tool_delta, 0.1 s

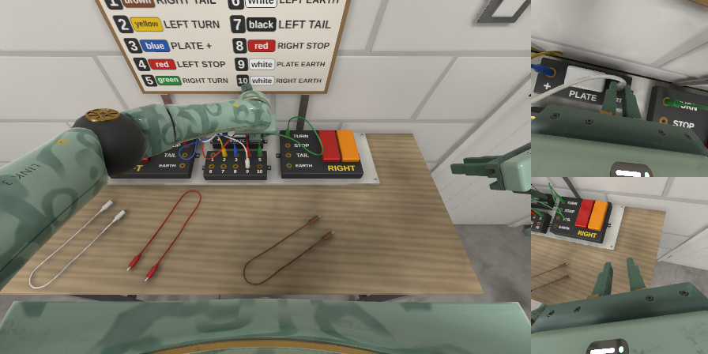R 404 394 281, -25 79 56, 91 -1 41, 26. L -28 547 519, -1 85 53, 100 0 1, 11. Base. Head 0 57. Camera 605, 0 84 54, 100 0 0

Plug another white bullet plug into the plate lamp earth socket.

R501501502500500500500 L490499513500497500489 B500500500
